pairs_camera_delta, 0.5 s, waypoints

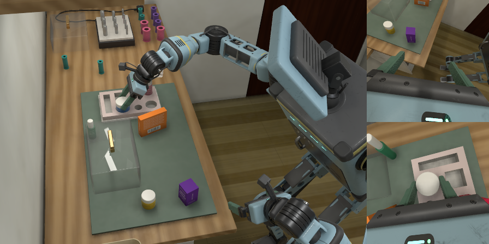R -235 -79 1627, -59 66 46, -22 -68 70, 55. L 187 215 1153, -33 -2 94, 92 -23 31, 110. Base. Camera 1155, 4 -72 -70

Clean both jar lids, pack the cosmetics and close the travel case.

R: position x=-1 y=+9 z=+8 rotation rx=-0.1 ry=+0.0 rz=+0.0 grip=-4 | L: position x=+0 y=+0 z=+0 | base forward=+0 left=+0 turn_left=+0.0
